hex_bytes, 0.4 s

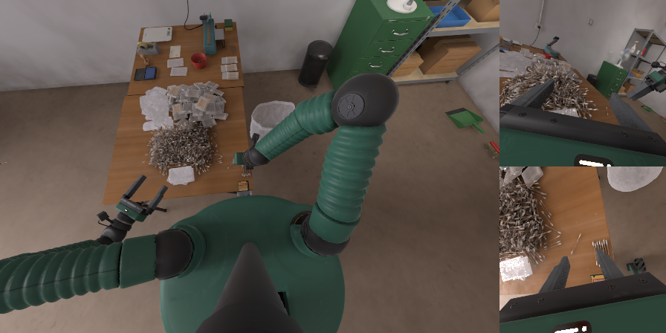R -39 731 310, -28 91 29, 96 25 14, 54. L -400 671 185, 42 7 90, 90 -13 -41, 110. Base. Camera 858, 0 93 36, 100 0 0

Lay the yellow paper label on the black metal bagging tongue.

done
